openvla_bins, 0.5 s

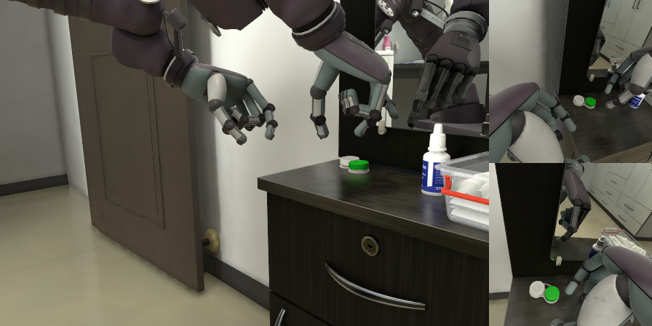R 140 -49 640, -2 83 55, 99 -6 13, 22, tips 15 15 140, 15 69 141, 6 35 80, -8 32 70, -22 32 62. L 15 -44 685, 43 81 -39, -81 15 -57, 20, tips 15 -16 140, 15 -68 140, 7 -35 80, -9 -32 70, -22 -32 63. Camera 789, -4 -98 -21

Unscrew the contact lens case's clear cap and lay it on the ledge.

140 136 143 141 154 134 48 128 128 128 128 128 128 128 128 128 128 128 128 128 128 128 130 129 127 126 130 126 46 128 128 128 128 128 128 128 128 128 128 128 128 128 128 128
